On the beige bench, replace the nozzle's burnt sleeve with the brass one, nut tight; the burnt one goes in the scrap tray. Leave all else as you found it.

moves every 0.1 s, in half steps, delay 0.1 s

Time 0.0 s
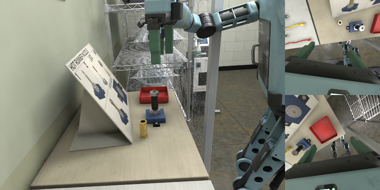C522 R512553480500600500535500594110e574524518 L511532377500600500535500594110e566477322

hold
B501502502
B503506508
B505512516
B508518524
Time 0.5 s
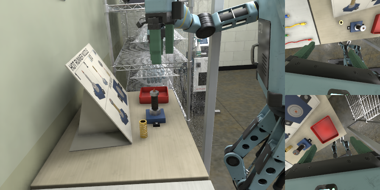C522 R510553475500600500533500594110e570524514 L511532372500600499533501595110e567477319

B511524530
B512529536
B513532540
B514534543
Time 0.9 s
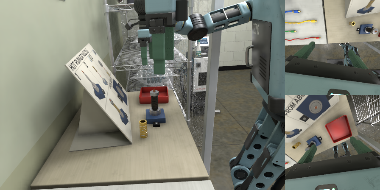C522 R499554452500600500523500597110e555524498 L510532350500600500523500597110e572477303

B515535545
B515536546
B515535545
B514533542
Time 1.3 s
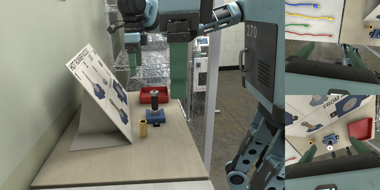C522 R488553421500600500509500600110e537524474 L514532321500600500509500600110e581477283

B512529538
B510525532
B509520526
B507515519
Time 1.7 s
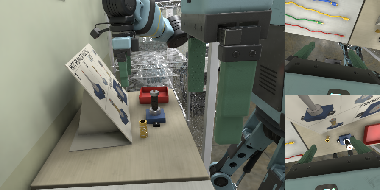C522 R483553397500600501499499600110e527524455 L519532301500600500499500600110e589477270

B504509512
hold
hold
hold
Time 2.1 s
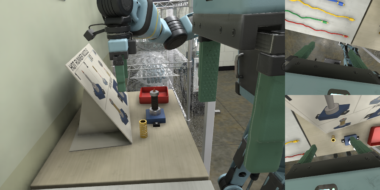C522 R482553393500600501497499600110e525524451 L520532297500600500497500600110e591477267

hold
hold
hold
hold
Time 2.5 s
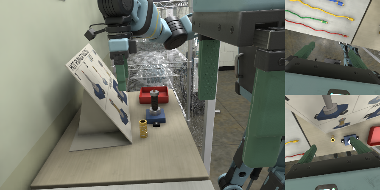C522 R482553393500600500497500600110e525524451 L520532297501600500497500600110e591477267

hold
R514494508501500503460e496502519
R527484516500500507460e493504540
R548472529498500511460e490502564
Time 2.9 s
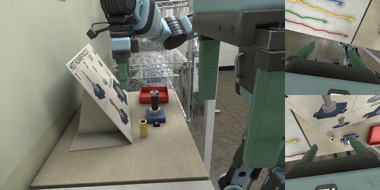C522 R485552394497600501497499600089e524525455 L520532297501600500497500600110e591477267

R566464537499500513460e488492579
R576462545501500514474e488480582
R578464544501500514500e493472575
R578460544499500513500e495462567
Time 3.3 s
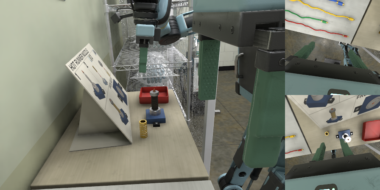C522 R500544403486599500497500600048e522521472 L520532297500600500497500600110e591477267

R577460543499500513500e494446564
R577460543501500514500e496428561
R577460543501500514500e501414557
R577458543499500513500e509404552
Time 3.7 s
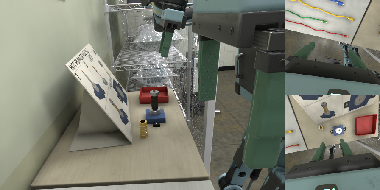C522 R519534414472596499497500600048e521507485 L520532297500600500497500600110e591477267

R573462541499502513500e513402545
R558470532501502510500e514414532
R538480523501500505500e514436520
R517490510e509466512
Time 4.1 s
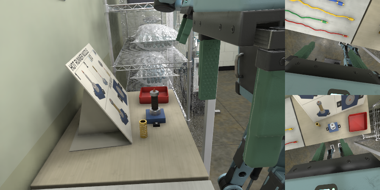C522 R529529420466594499497500600048e524489493 L520532297501600500497500600110e591477267

R505496503
hold
hold
hold
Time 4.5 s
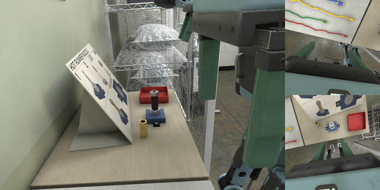C522 R530528421466594499497500600048e524488493 L520532297501600500497500600110e591477267

L501500498
L502502497500502500500
L503506490502504501500
L505508487502508501500
L508510484503510499500e513514494
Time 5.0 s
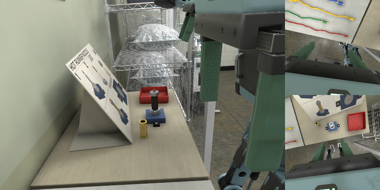C522 R530528421466594499497500600048e524488493 L521533295500600501499499600110e593479266

L510514480503512499500e516516493
L512518477503514502500e520522493
L512522477506518501500e523530488
L513526478506522501500e521538489
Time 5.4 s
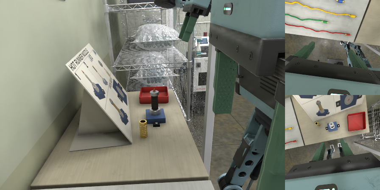C522 R530528421466594499497500600048e524488493 L523536291500600503509497600110e597484264

L515532479508524502500e523542486
L514538480508526502500e522546487
L513544487510530503500e517554487
L510550494513534505500
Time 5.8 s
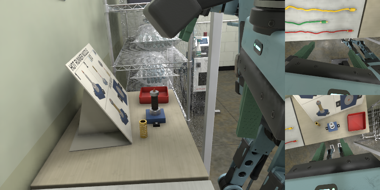C522 R530528421466594499497500600048e525488493 L526544287499600510528491596110e602495262

L506554506515538506500e510570494
L501560517518542506500e503568502
L493564531520546510500e492574505
R500500500 L484562546522546513500e485584510
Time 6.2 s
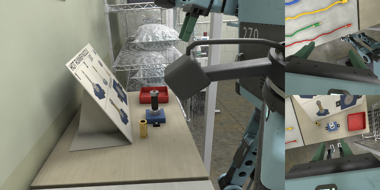C522 R530528421466594499497500600048e524488493 L527556289500597523556481581110e602511262

L477558561524548514500e475582515
L473560577524550514500e462582521
L463550592525550517500e451576527
L457540607525552520500e443568533
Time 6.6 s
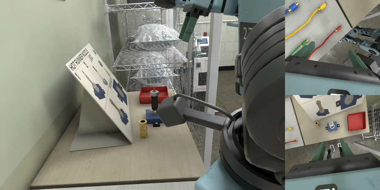C522 R530528421466594499497500600048e524488493 L522569303501592540583477551110e595529266

L454534619526554523500e434562540
L454522628524556526500e427552545
L458514636521558527500e419544550
L461502642519560527500e413532555
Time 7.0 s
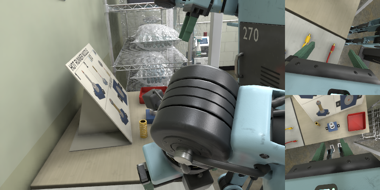C522 R530528421466594499497500600048e524488493 L511576334507582557599490502110e578541276

L465492644515562530500e407518561
L472486644512564531500e407504566
L483484641509564531500e410494569
L489478635508564533500e413482571
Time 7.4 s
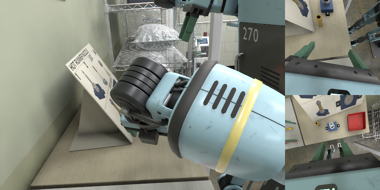C522 R530528421466594499497500600048e524488493 L504573365518579558588513455110e557542290

L495476630506566534500e415472572
L501478619501564533500e421462574
L507480609497562533500e428454573
L509478598496560535500e437446574
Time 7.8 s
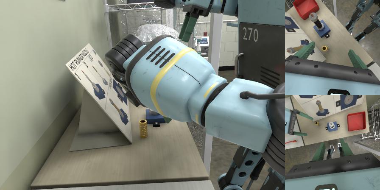C522 R530528421466594499497500600048e524488493 L504569389524583551557530423110e540534307

L513486587493558531500e445444572
L511486574491556530500e453440570
L511492563488554528500e460440567
L508492553486550527500e468438565
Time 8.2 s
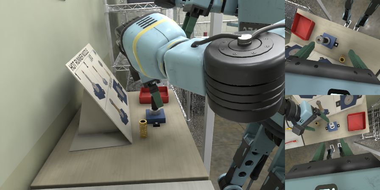C522 R530528421466594499497500600048e524488493 L506566407523591535510533406110e529521322

L507496544486546524500e476440560
L505494535486542524500e483442555
L502498527485538521500e488448551
L498498520486534520500e491452546
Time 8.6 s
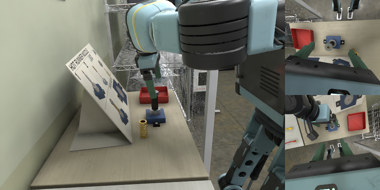C522 R530528421466594499497500600048e524488493 L507565416514597518472521406110e525509335

L496500514487530518500e495458539
L496498511487526513500e497464536
L495496509488522512500e499468532
L496500507491516511500e500474523
